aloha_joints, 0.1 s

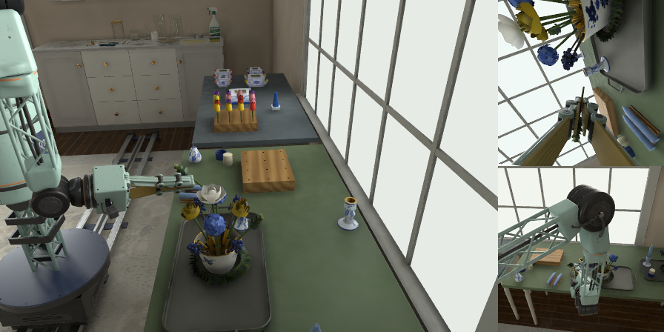R joints 54 68 118 108 84 -66, 706 -391 152, 94 31 -14, -27 44 -86, 4. Torso joints 158. Base. Camera 849 -1296 689, 4 88 -48, 100 -6 -3
[0.947, 1.181, 2.065, 1.883, 1.464, -1.147, 0.02, 0.158, 0.000, 0.000, 0.000]

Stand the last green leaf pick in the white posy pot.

[0.983, 1.196, 2.071, 1.880, 1.495, -1.005, 0.00, 0.158, 0.000, 0.000, 0.000]
